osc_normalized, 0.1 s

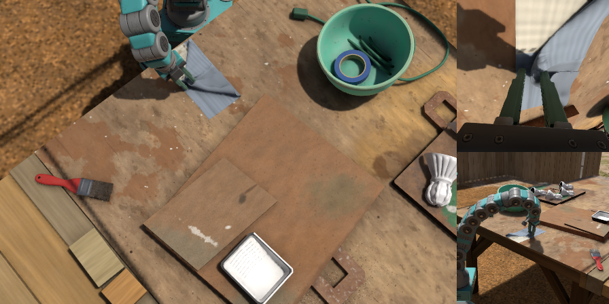R 534 46 823, -2 43 -90, -64 69 34, 22. Camera 1216 117 2256, -31 4 -95, -5 100 6

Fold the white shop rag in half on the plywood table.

[-0.012, -0.018, 0.079, -0.021, -0.077, 0.000, 0.44]
